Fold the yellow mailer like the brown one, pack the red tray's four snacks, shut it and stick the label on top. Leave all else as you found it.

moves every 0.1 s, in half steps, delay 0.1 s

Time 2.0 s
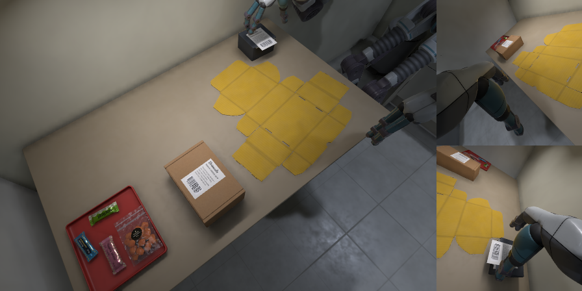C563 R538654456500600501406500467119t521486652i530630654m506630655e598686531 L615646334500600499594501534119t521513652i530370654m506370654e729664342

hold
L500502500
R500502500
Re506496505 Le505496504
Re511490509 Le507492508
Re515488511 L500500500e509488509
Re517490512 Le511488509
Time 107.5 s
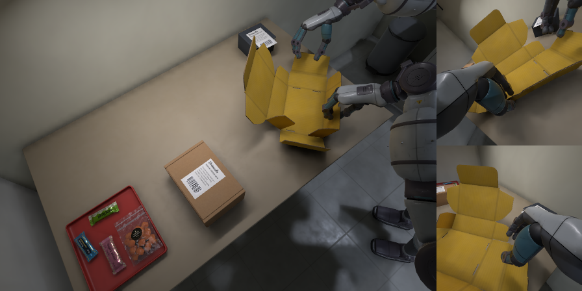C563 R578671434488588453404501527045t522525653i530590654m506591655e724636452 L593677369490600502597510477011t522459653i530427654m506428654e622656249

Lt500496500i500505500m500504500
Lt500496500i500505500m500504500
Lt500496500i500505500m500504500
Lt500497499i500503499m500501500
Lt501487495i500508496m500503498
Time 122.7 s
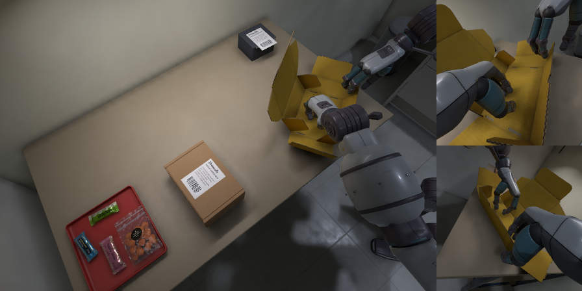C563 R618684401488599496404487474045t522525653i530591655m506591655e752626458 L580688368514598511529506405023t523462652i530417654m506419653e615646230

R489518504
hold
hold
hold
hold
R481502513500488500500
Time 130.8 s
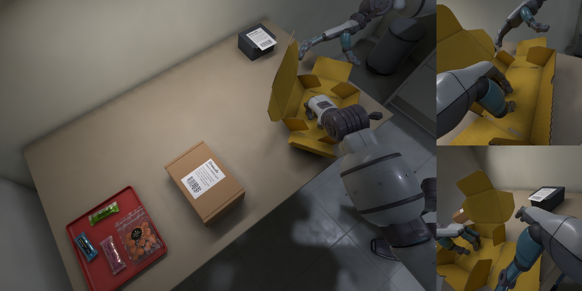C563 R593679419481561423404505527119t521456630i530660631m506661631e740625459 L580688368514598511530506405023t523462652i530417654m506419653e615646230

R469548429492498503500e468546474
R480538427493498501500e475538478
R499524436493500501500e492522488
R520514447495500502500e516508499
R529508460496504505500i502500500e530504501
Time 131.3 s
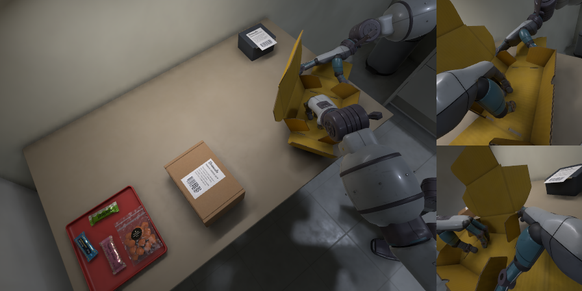C563 R589686403481555419403505526119t521456630i529661630m506661631e735633455 L580688368514598511529506405023t523462652i530417654m506419653e615645230

R522508466494508508500i502499500e531506499
R510508478496508509500i502498500e521508497
R502508486e509508495
Rt502501500i501499501
R494504495500502500500
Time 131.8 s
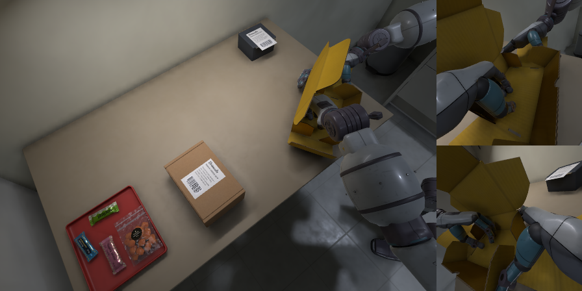C563 R594687398475552418404500529119t520455629i530660630m506661631e741634455 L580688368514598510530506405024t522463652i530417654m506419653e615645230

hold
Rt503501501
hold
Rt502505504i500499501m500496504
R494504499t502508507m500493507
R493502501500504500500t501511510m500490509
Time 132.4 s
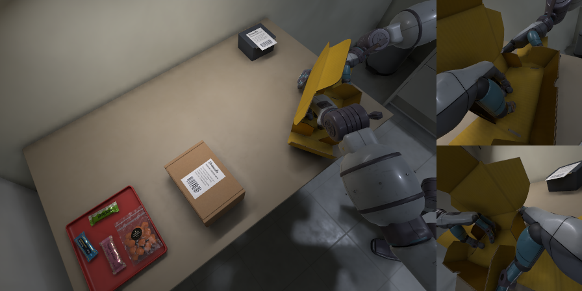C563 R594687398475552418404501529119t520455630i530660630m506657635e741634455 L580688368514598510529506405024t522463652i530417654m506419653e615645230

R494502504t502512511m500489509
R494502504502504501500m500489509
R491504505t502510508m500489509
R491502505502506501500t501512508i500501500m500495504
R492502503t501514509m500502497
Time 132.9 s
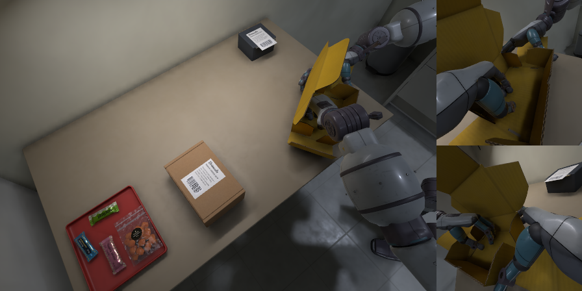C563 R594686399475552418404500529119t520461636i530659631m506644647e741634455 L580688368514598510530506405024t522463652i530417654m506419653e615645230

R495504502t501510508i500499501m500496501
Rt502503501i499497502m500494502
Rt502501498m500494503
Rt501501498
Rt501504502i500498501
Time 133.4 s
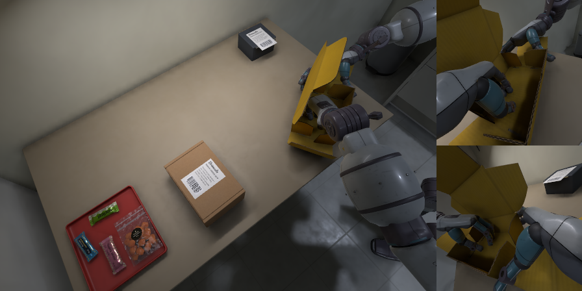C563 R593686400474552419405500531119t520464638i529658632m506643647e741633455 L580688368514598511529506405024t522463652i530417654m506419653e615645230

R496504498500502500500t501505504 L502502495t499507502i500497501m500494502
L503460493499502497500t499520503i500484502m500481503
Rt500503502 L504418495501504498500t500530502i500470501m500474503
L503390497t500532500i500469499m500471500
Rt499502501 L497400501m500480499
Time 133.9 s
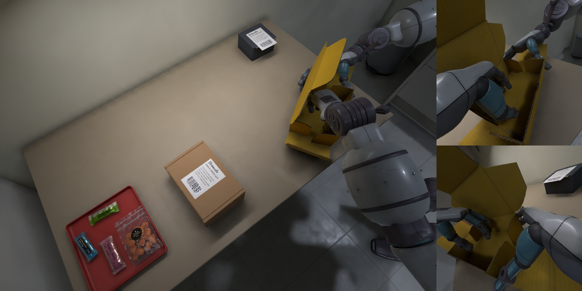C563 R593686400473552419405500531119t521468640i530656633m506641648e741633455 L581677367515598510528506404069t522486655i530395656m506397656e613643229

Rt499503502i500499501 L480416511e471458515
Rt500503502i500498501m501498501 L464436517m500496499
Rt501502501i500498501m500497501 L453444520
Rt501502501i500498501m500496501 L451448521
Rt501504502i500496503m500495502 L452446522
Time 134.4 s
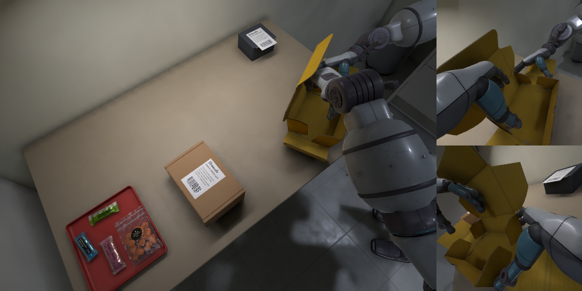C563 R593686400473552419405500532119t521471643i529654634m506638649e741633455 L574657370516598510528505404100t521502654i530382654m506382654e607633233

Rt500505503i500495504m500495502 L464458517
Rt500506503i500495504m500496502 L481480509
Rt500506503i500496503m500497502
Rt500507502i500496503m500497502
Rt501507502i500495503m500496502 L501500498
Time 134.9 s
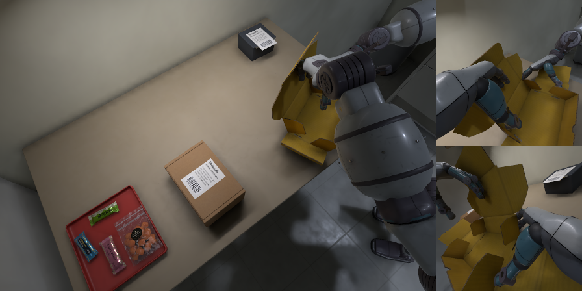C563 R593686400473552419405500532119t521480647i529647640m506631652e741633455 L567650373516598510528505404100t521503654i530382654m506382654e603628240

R500500500t500507502i500495504m500495502 L500500500
Rt500505502i501495503m500496502
Rt500506502i501494504m500495502
Rt500506502i501494504m500495501
Ri500495503m500495500
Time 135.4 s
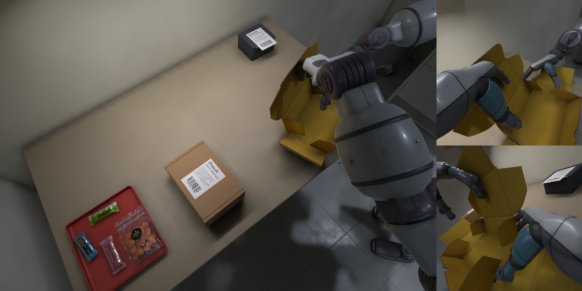C563 R593686400473552419405500532119t521491650i530639645m506624655e741633455 L567650373515598510528505404100t521503654i530382654m506382654e603628240

Rt500504502i500496503m500496500
Rt500504502i500496503m500502500
Rt500505502i500496503
Ri500496502
Rt500503501i500497501
